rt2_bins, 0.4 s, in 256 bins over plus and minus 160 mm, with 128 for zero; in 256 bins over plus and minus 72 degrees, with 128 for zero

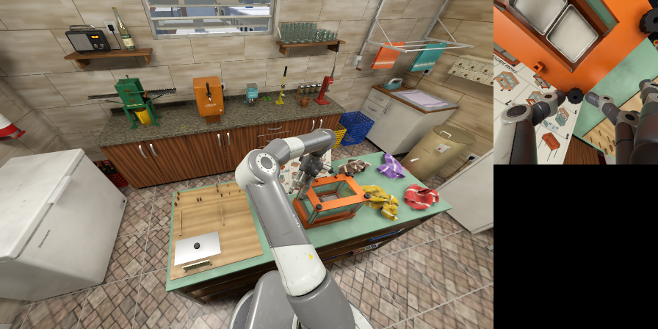R 644 79 236, -2 1 -100, -95 30 2, 33, tips 0 -29 175, 30 109 169, 0 27 177, -30 108 170. Base. Camera 16 184 936, 66 24 -72, 34 -94 0

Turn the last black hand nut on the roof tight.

0 128 126 128 128 128 128 243 128 134 128 128 136 121 128 120 128 128 138 120 128 128 128
